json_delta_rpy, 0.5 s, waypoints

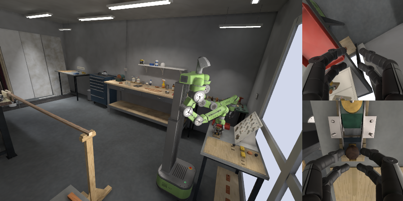R 335 42 60, 0 0 -100, 100 2 0, 32, tips 18 -24 147, 18 24 147, -18 16 144, -18 -15 144. L 441 476 97, 0 0 -100, 54 84 0, 26, tips 18 21 146, 18 -21 147, -18 -21 147, -18 21 147. Base. Camera 278 -1432 766, -44 84 -32, 87 49 8

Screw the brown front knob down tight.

{"right": {"position": {"x": 5.5, "y": 1.4, "z": 0.5}, "rotation": {"roll": 0.0, "pitch": 0.1, "yaw": 19.0}, "grip": 0.27, "thumb": {"thumb_x": 0.0, "thumb_y": -0.3, "thumb_z": 0.0}, "index": {"index_x": 0.0, "index_y": 1.7, "index_z": -0.3}, "middle": {"middle_x": 0.0, "middle_y": 7.8, "middle_z": 2.5}, "ring": {"ring_x": 0.0, "ring_y": -9.0, "ring_z": 1.9}}, "left": {"position": {"x": 0.3, "y": 0.2, "z": 0.0}, "rotation": {"roll": 0.1, "pitch": -0.1, "yaw": 0.0}, "thumb": {"thumb_x": 0.0, "thumb_y": 0.1, "thumb_z": 0.0}, "index": {"index_x": 0.0, "index_y": -0.3, "index_z": 0.1}, "middle": {"middle_x": 0.0, "middle_y": -0.3, "middle_z": 0.1}, "ring": {"ring_x": 0.0, "ring_y": 0.3, "ring_z": 0.1}}, "base": {"forward": 0.3, "left": 0.0, "turn_left": 0.0}}
